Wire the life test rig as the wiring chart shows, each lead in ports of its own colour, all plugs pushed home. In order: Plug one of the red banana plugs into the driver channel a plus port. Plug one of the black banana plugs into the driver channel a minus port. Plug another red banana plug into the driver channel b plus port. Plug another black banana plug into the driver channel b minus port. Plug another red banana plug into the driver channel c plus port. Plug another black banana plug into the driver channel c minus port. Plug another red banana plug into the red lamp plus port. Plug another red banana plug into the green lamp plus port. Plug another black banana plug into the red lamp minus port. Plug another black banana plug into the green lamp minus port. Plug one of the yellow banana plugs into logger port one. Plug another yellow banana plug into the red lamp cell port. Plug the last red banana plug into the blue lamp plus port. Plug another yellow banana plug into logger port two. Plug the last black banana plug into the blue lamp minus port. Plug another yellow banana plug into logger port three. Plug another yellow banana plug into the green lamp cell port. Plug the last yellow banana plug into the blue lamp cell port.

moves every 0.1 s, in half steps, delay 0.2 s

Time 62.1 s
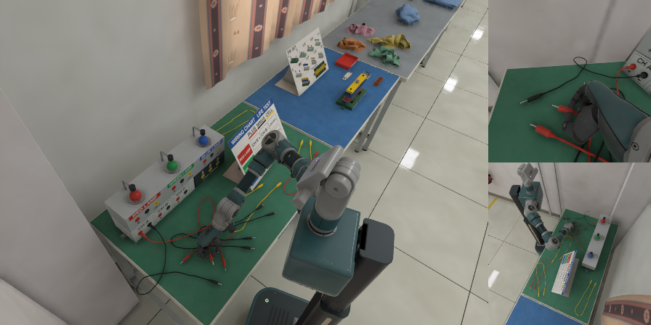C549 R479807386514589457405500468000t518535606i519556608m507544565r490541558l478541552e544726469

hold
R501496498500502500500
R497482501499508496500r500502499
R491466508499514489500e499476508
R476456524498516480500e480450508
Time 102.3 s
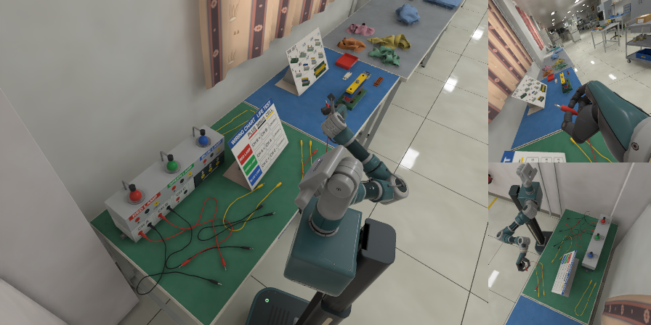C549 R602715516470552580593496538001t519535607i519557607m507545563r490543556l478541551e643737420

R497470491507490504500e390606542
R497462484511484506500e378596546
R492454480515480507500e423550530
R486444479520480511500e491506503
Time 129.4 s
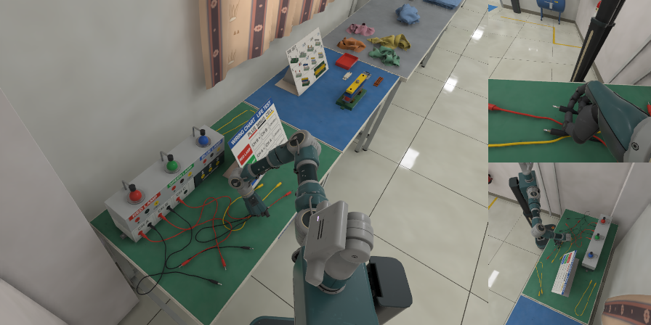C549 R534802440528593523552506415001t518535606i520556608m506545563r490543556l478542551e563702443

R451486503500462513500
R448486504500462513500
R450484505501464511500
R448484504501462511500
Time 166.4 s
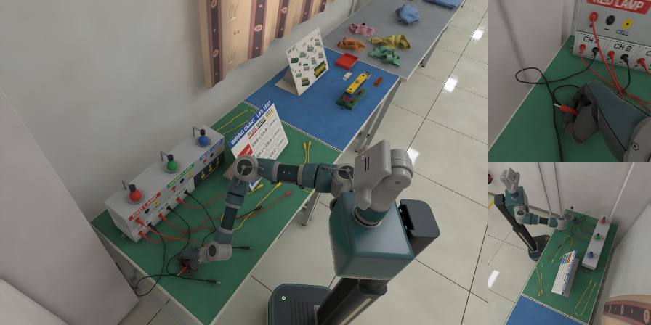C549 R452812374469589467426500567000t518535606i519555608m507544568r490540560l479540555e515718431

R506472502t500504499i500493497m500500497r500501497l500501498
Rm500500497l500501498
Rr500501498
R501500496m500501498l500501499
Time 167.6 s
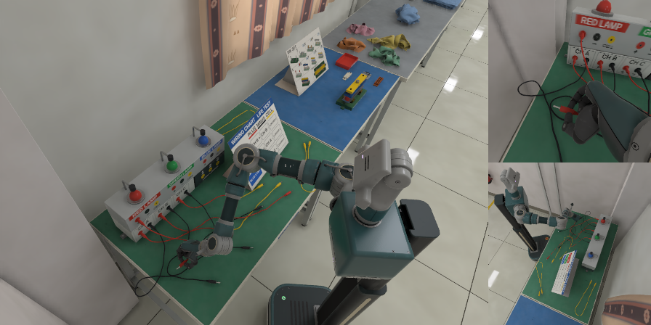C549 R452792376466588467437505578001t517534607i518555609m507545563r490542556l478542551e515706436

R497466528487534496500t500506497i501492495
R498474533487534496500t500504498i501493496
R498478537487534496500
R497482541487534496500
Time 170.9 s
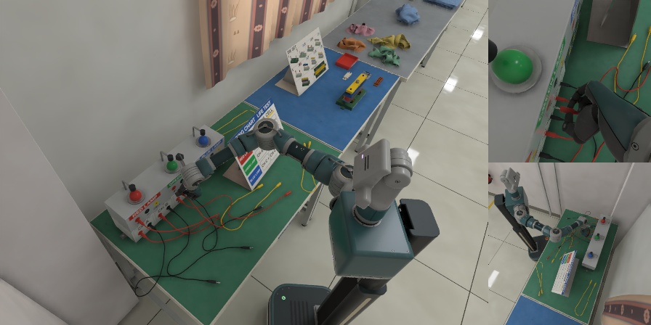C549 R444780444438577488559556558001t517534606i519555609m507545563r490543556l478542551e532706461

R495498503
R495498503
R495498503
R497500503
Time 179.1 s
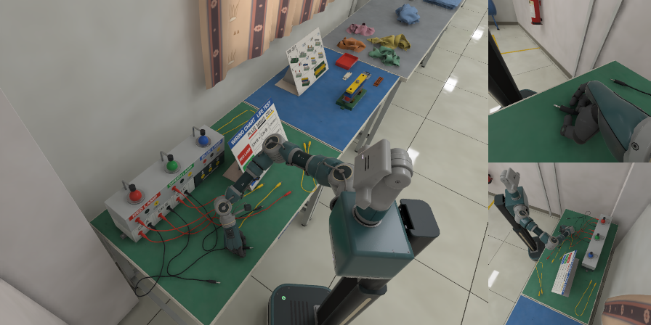C549 R514813398545589499497500400011t518529606i518565608m507544574r490540566l479539560e544729466

Rt500504501i500495500
hold
hold
Rt499503500i500496500
Ri501496500
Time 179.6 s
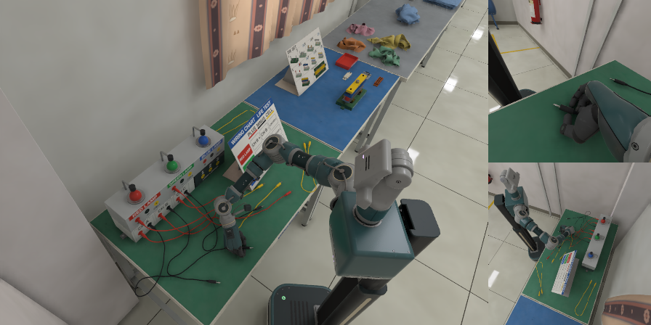C549 R514813398545589499497500400005t519532606i518561607m507544574r490540566l479539560e544729466

Rt499502501i501496501
Rt499500501i500500501
Rt499502499i500498499m500500499r500500499l500500499
Rt500507496i501494496m500500497r500500497l501500497
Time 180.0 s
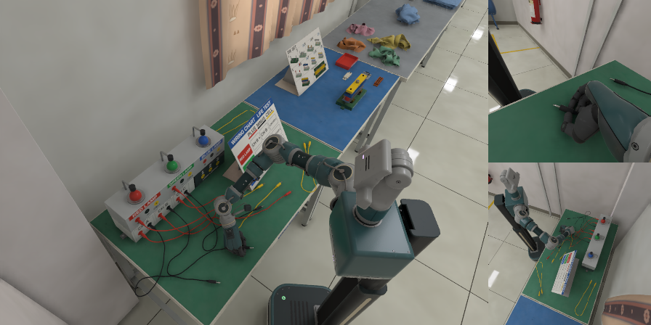C549 R514813398545589499497500400002t519533606i519557608m507544574r490540566l479539560e544729466

Rt500509495i501491495
R503500499m500500497r500500497l501500497
R503494499t500509496i502491496m500500497r500500497l501500497
R501486498m500500497r500500497
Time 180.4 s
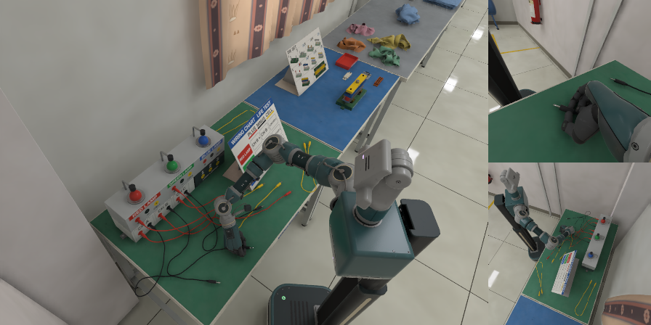C549 R514814398545589499498500400000t519535605i519556606m507544571r490540563l479539557e544730466

R501478498t500506498i501494497m500500497r500500497l500500498
R499474497t500503499i500496498m500500497r500501497l500500498
R499470497m500500497l500501498
R498474499m500500497r500501497l500501498
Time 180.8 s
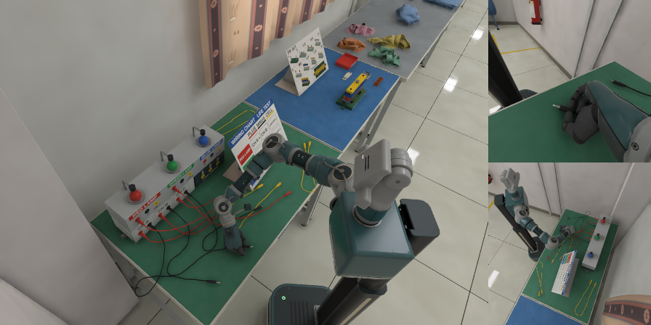C549 R514810398545589499497500400000t518535606i519556607m507544567r490540560l479539554e545728467

R498484499
Rm500501498r500501498l500501499
hold
R503500497
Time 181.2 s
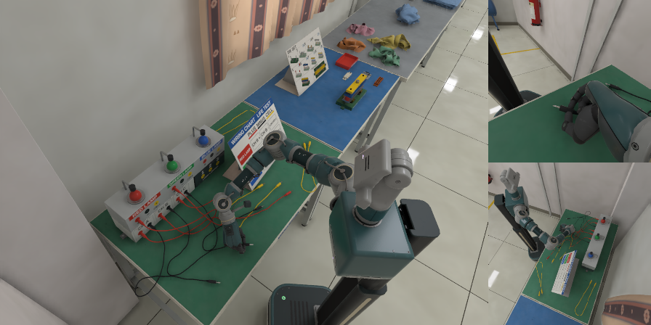C549 R514807398545589499497500400000t518535606i519556607m507544564r490541557l479540552e545726467

R503498497502496501500t501504498r499501499l500501499
R501494496506488502500
R497490495508478507500
R492486493508472513500
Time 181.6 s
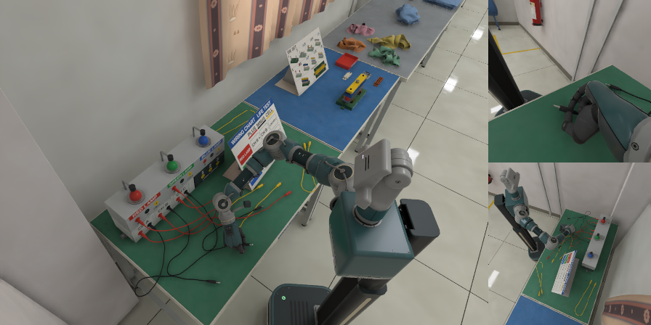C549 R514806398544590503503502400001t518535606i519556607m507545563r490542556l478542551e544726467

R487484494511470518500
R485484493510470522500
R483486493509470524500
R479486493509470524500
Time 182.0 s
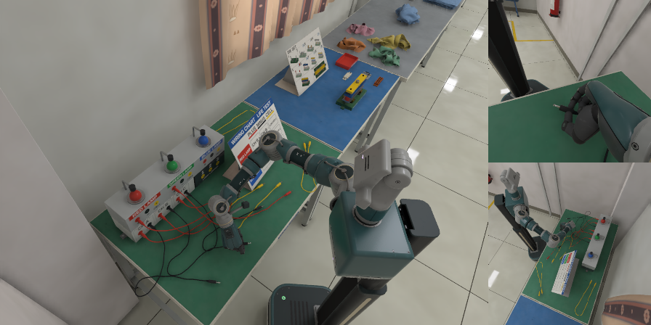C549 R510804397532593516521509403001t519535606i519556607m507545563r489542556l478542551e539723464

R477486493509468524500
R475486492507468523500
R473486491505468523500
R473486493503468522500e481480487
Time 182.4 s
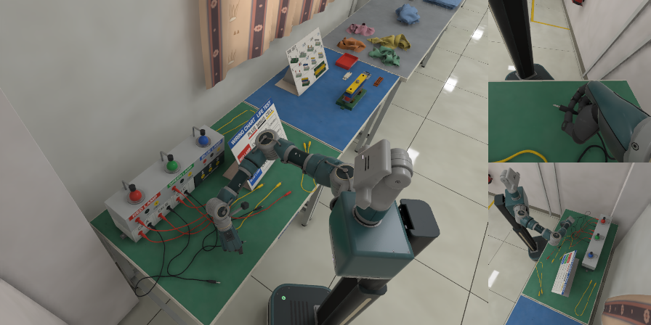C549 R504801397509596527542521412001t519535606i519556607m507545563r489542556l478542551e535720461

R473486493503468522500
R473484493502466520500
R470484495503466518500
R468484496503466518500
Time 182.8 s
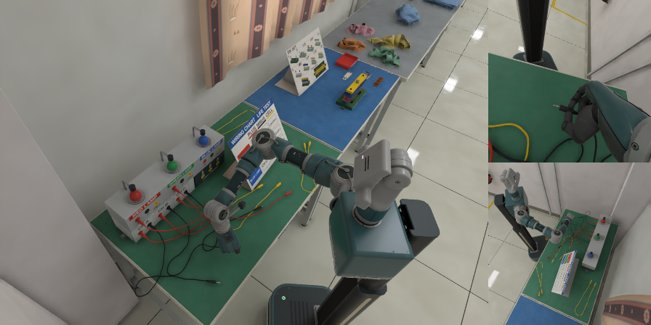C549 R498798396490595529556529422001t519535606i519556607m507545563r489542556l478542551e531716459

R466484495503466518500
R466484495501464515500
R465482497501464515500
R463482496502464513500
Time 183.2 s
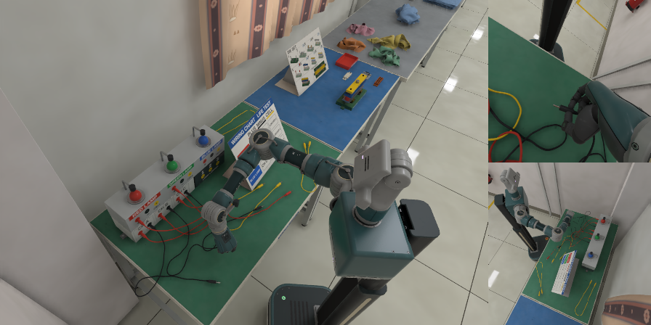C549 R489794395471592524571538441001t519535606i519556607m507545563r489542556l478542551e529714456

R461482498502462513500
R461480498503462511500
R460480500505462510500
R458480501505462510500
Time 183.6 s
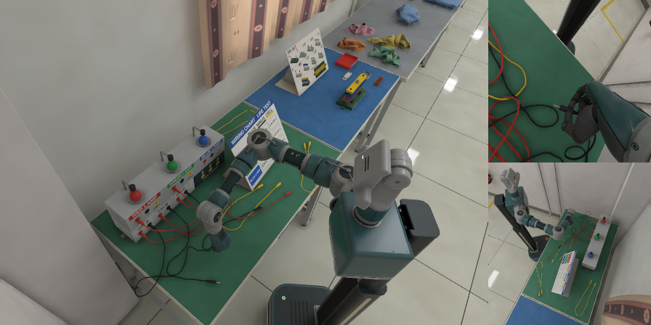C549 R480790395458589516581545462001t519535606i519556607m507545563r489542556l478542551e526712454

R455480502505462510500
R453478502506464508500
R451476503508464507500
R448476506510462508500
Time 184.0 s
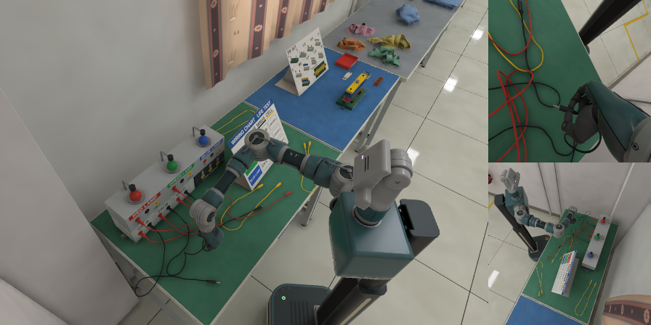C549 R470786395450586506585551487001t519535606i519556607m507545563r489542556l478542551e523709450

R445476507510462508500
R444478509513464506500
R439478512515466507500
R437478513517466507500
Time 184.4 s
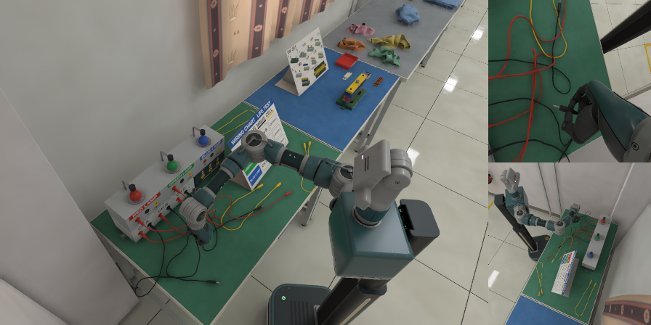C549 R459782397446584499584554510001t519535606i519556607m507545563r489542556l478542551e520706445

R433480518518466508500t500504499r500501500
R430484521520466511500
R426488528519468513500e481488462
R421496535519468513500t501505498i501495498
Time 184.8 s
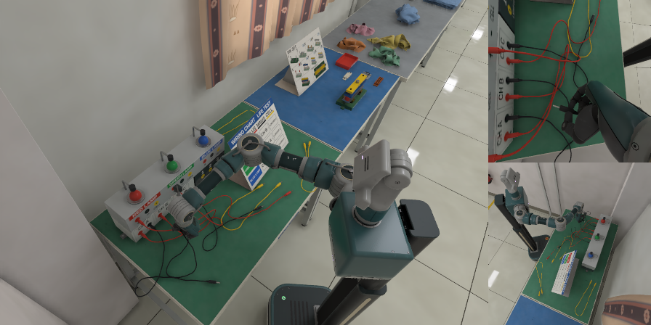C549 R443778401441581495573555540001t518534606i519556607m507545563r490543556l478542551e516704438

R424502539517470512500t501507497i501494497
R433512537511474510500t501508496i501493496
R450516532505478510500t501509496i501492496
R467516525502484507500t501509495i502491495
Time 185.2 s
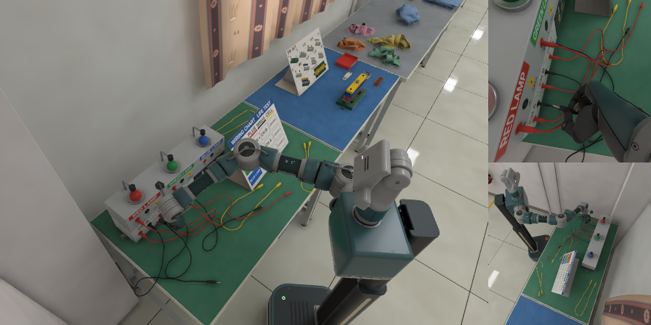C549 R429778408438578492561555557001t518535606i519556607m507545563r490543556l478542551e513704432

R481510515501490504500t501510495
R492504504499496502500t501508496i502492495
Rt501504498i501495497
Rt501503499i500496498
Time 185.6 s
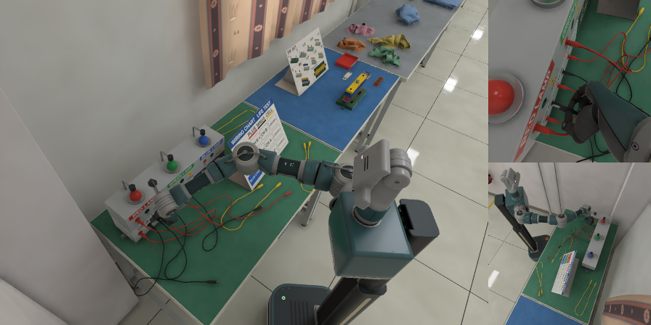C549 R423780412437576487554556563000t519535606i519556608m507545563r490543556l478542551e513706431

hold
hold
Rt500504498
hold
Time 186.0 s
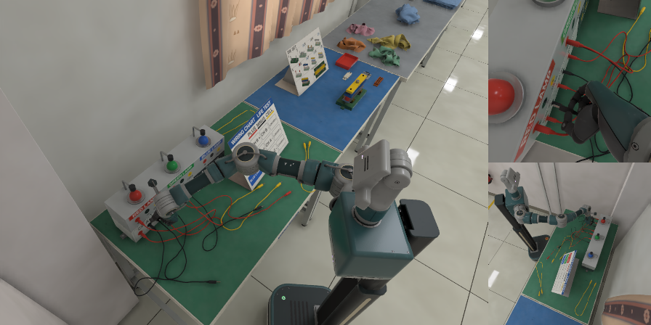C549 R423780412436576487554556562001t519534606i519556608m507545563r490543556l478542551e513706431

R499498502501500503500
R494496504503498505500
R491496508504498506500
R492496506
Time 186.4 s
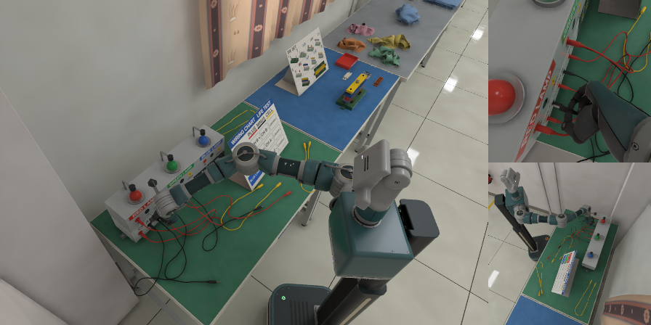C549 R423780413435575487553557563001t519535606i519556608m507545563r490543556l478542551e513707431

R494498504
R495498503
R496498505
R497498503
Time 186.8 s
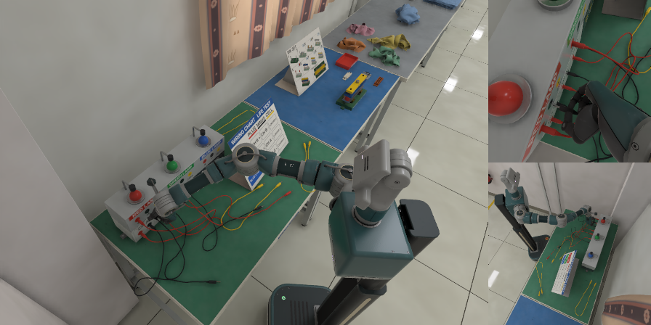C549 R420780414434574488552556564001t519534606i519556608m507545563r490543556l478542551e513707430

R497498503
R495498503
hold
R500498500
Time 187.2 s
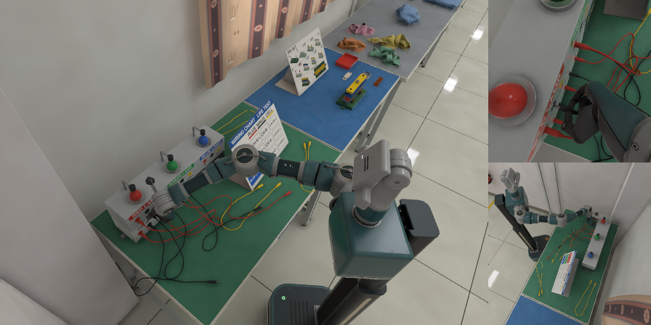C549 R419780415434574488552556564001t518535606i519556608m507545563r490543556l478542551e512707429

hold
hold
Rt502506497i501495497
R496498505t502510495i502491495m500500501r500500501l501500501
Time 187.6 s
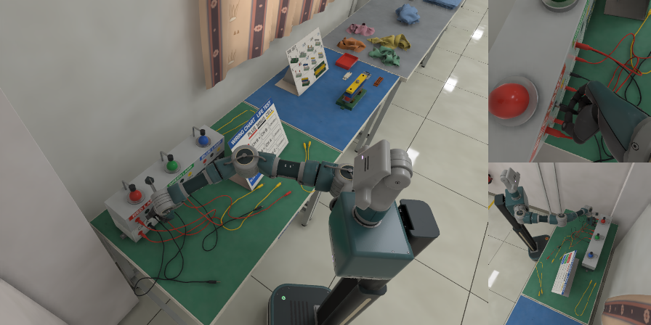C549 R419780416434574488552556564001t518535606i519556608m507545563r490543556l478542551e512708429

R490496511t502515492i503486491
R489496513t503519489i504483488
R492496512t503520488i504481487m500500499r500500499
R491496514
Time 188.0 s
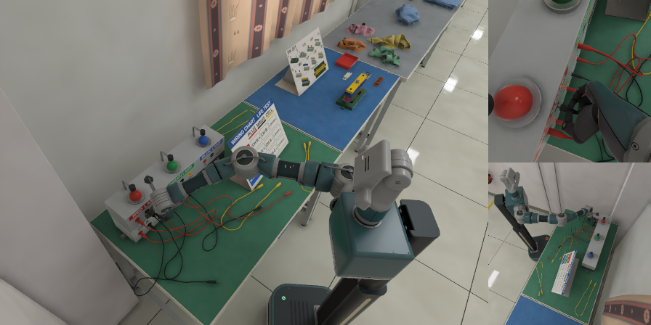C549 R418780417435575488552556564000t518535605i519556607m507545564r490543557l478542551e512708427

R490496518t504520488
R487496519
R487496521
R492496518
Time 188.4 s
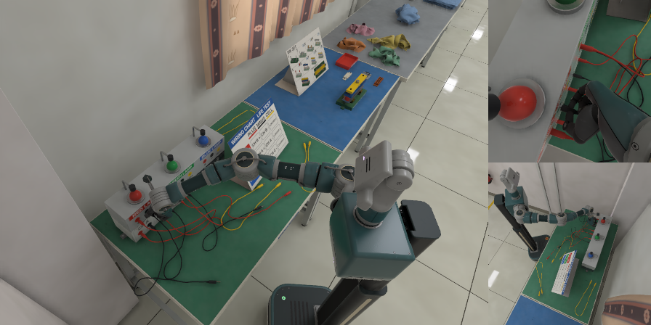C549 R416780418435575487552556564000t517536605i519556608m507545563r490543556l479542551e512709426

Rt504519488l500500499
hold
hold
R500498506t502510495i502489494
R505498497t501500500i500499500l500500501
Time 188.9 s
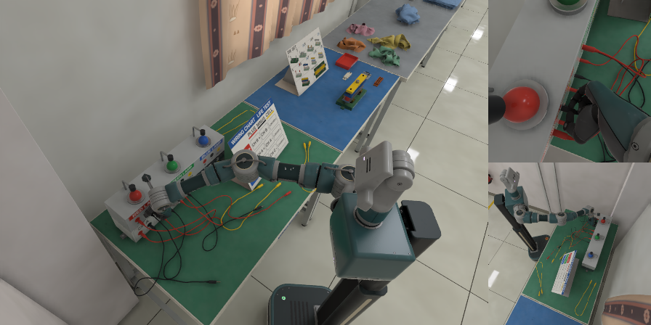C549 R416780418435575487552556564000t516536605i519556608m507545563r490543556l478542550e511709425

R506498496t501499500i500501500
R507496498i500501500
R517480499500502500500
R530460497501508498500t500499500i500501500
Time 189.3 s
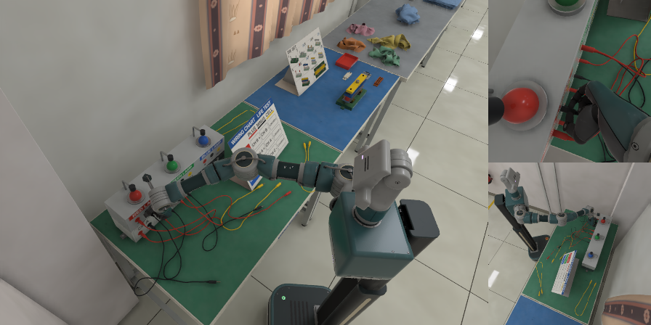C549 R417779418434574488552556564002t516534606i518558608m507545563r490543556l478542551e512708427

R547442486499520497500t500493501i499508499m500499503r500499502l501500501
R554438471495530496500t501494502i499507500m500499506r500497503l501497503
R553446465489534494500t501497500m500500506r500498506l500499503
R552460464485534495500m499500506r500499504l500499506
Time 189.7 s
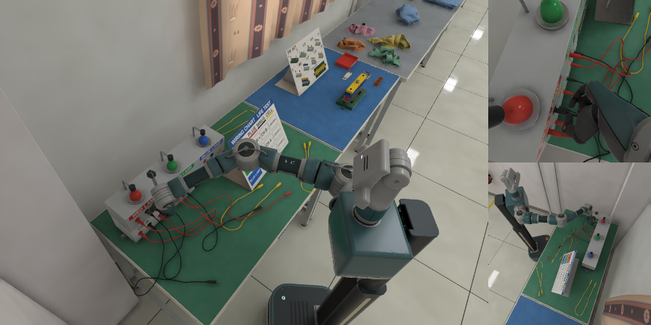C549 R425768415434575497562557554010t517529607i518564608m507544567r490541559l478540553e514701433

R549476465483532494500m499500505
R548486467480532496500m500500504r500500502l501499504
R547496465478532497500r500500502
R545504466476532496500r500500502
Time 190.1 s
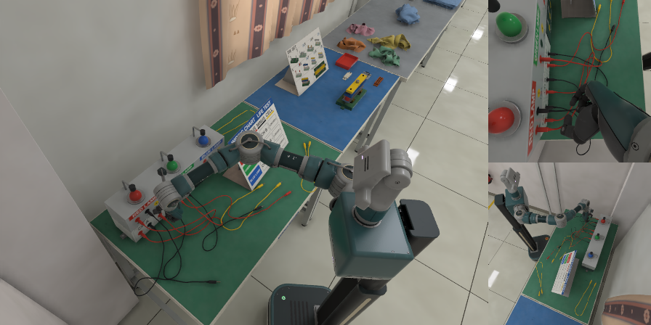C549 R434764409436577502573560534010t517529606i517565608m506544573r490540562l478539558e515697437

R543512466476530496500m500500501r500500502
R540514467478530497500r500500502
R540518467480530496500
R538520466482532496500
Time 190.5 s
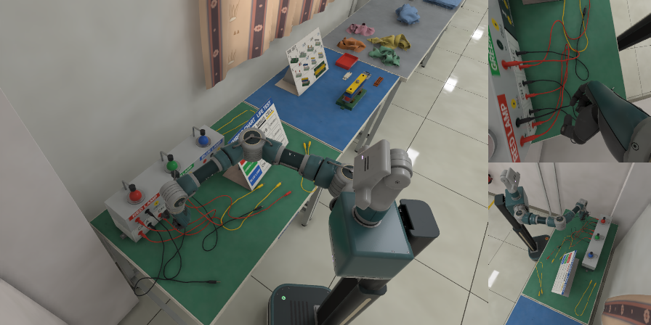C549 R443766402438578504578562503010t517529606i517565608m506544574r490540565l479539559e518700442

R536524467483534494500
R533522469483534494500
R533522471485534495500
R532524473487534494500
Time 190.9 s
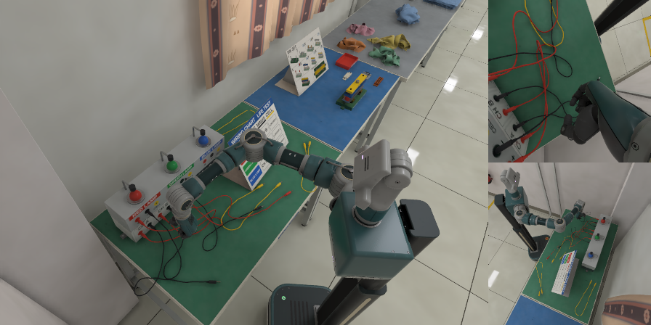C549 R450771396441581508578559480010t517529606i517565608m506544574r490540566l479539559e519703444

R530524472488534492500
R526524471488534492500
R526522473490534491500
R526522473490534491500e497510495
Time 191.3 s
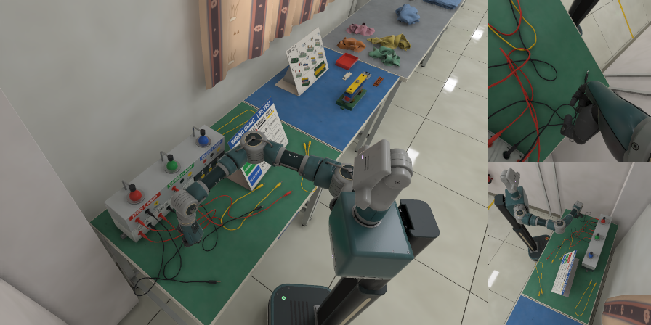C549 R456777390449585515572551453010t517529606i517565608m506544574r490540566l479539559e520707445

R523520474493534489500
R523520476493534489500
R522520478492534487500
R522520478492534485500
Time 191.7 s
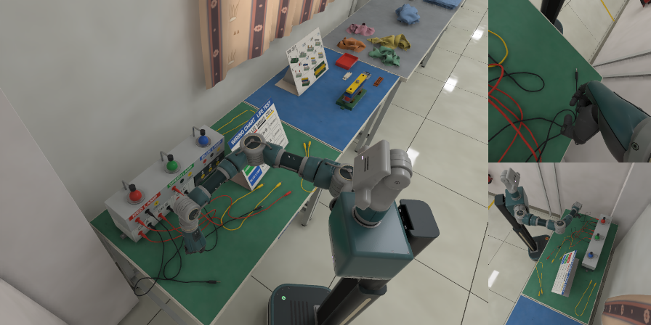C549 R461782386461589522561543434010t517529606i517565608m506544574r490540566l479539559e519709444

R519518479494534485500
R520518477495534484500
R518518478493532483500
R518520478493532483500
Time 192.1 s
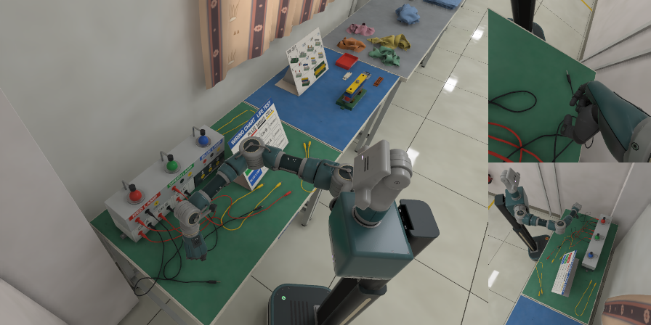C549 R465785382475593525549535420010t517529606i517565608m506544574r490540566l479539559e519712442

R517518480494532481500
R517516480492530479500
R517516480492528479500
R517516480492528479500
